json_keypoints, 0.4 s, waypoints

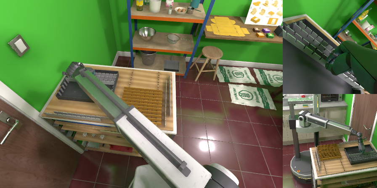R 609 671 950, 0 2 -100, 100 9 0, 0, tips 14 41 122, 23 54 121, 6 53 123, -8 28 64, -17 31 57. Base. Head 10 53. Camera 26 187 1669, 59 11 -80, 18 -98 0
{"arm": {"points": [609.6, 668.2, 1070.2, 599.3, 669.6, 950.2, 619.2, 671.5, 950.2], "thumb": [14.1, 40.7, 121.7], "index": [22.8, 53.5, 120.8], "middle": [6.1, 53.3, 122.6], "ring": [-7.6, 28.5, 64.4], "little": [-16.7, 30.6, 56.9]}, "base": [0.0, 0.0, 0.000], "head": [0.182, 0.933]}

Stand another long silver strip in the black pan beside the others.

{"arm": {"points": [608.9, 668.2, 1054.2, 599.3, 669.6, 934.2, 619.2, 671.5, 934.3], "thumb": [14.2, 42.2, 121.2], "index": [22.9, 53.6, 120.8], "middle": [6.2, 52.8, 122.1], "ring": [-7.9, 28.6, 62.8], "little": [-17.2, 31.1, 56.9]}, "base": [0.2, -0.9, 0.000]}
